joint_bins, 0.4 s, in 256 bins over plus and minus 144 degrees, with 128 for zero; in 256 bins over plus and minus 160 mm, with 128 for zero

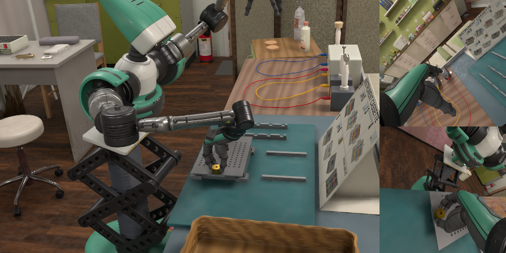R joints 115 55 -100 85 129 -107 -117, 474 -268 70, 0 1 -100, -88 48 0, 22, tips 15 28 124, 24 66 125, 6 63 125, -10 40 63, -21 40 57. L joints 139 56 -68 91 89 -111 35, 481 281 409, 0 0 -100, -100 0 0, 96, tips 15 12 123, 21 -106 124, 4 -106 125, -13 -107 122, -28 -104 102. Torso joints 148. Base. Camera 893 -1366 765, -37 82 -43, 92 38 -8

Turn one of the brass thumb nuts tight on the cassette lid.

130 142 128 140 127 150 161 19 128 128 128 128 127 128 128 128 128 128 128 126 128 128 126 128 128 128 128 128 128 128 255 128 128 128 128 128 128 128 128 128 128 128 128 128 128 128 127 128 128 128
